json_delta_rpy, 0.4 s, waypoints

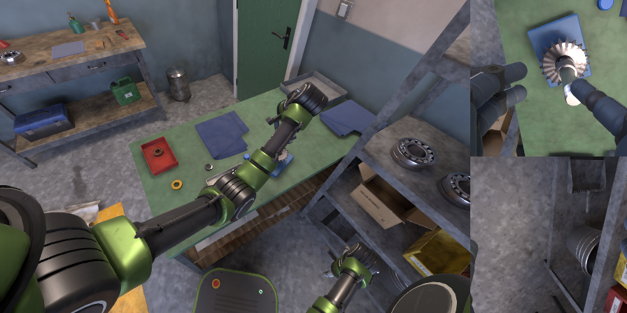R 288 -399 722, 32 -27 -91, 68 -60 42, 126, tips 0 -75 146, 12 74 147, -12 74 147. L 637 -92 1075, 0 0 -100, 86 51 0, 39, tips 0 29 146, 12 -27 147, -12 -27 147. Base. Camera 105 10 1642, 58 9 -81, 15 -99 0

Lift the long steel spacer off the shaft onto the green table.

{"right": {"position": {"x": 0.5, "y": -0.3, "z": -0.4}, "index": {"index_x": 0.0, "index_y": -0.1, "index_z": 0.0}, "middle": {"middle_x": 0.0, "middle_y": -0.1, "middle_z": 0.0}}, "left": {"position": {"x": 51.2, "y": -15.9, "z": -14.1}, "rotation": {"roll": 0.0, "pitch": 0.1, "yaw": 0.9}, "grip": 0.39, "thumb": {"thumb_x": 0.0, "thumb_y": 4.7, "thumb_z": -0.2}, "index": {"index_x": 0.0, "index_y": -5.1, "index_z": -0.2}, "middle": {"middle_x": 0.0, "middle_y": -5.2, "middle_z": -0.1}}, "base": {"forward": 0.1, "left": 0.0, "turn_left": 0.0}}
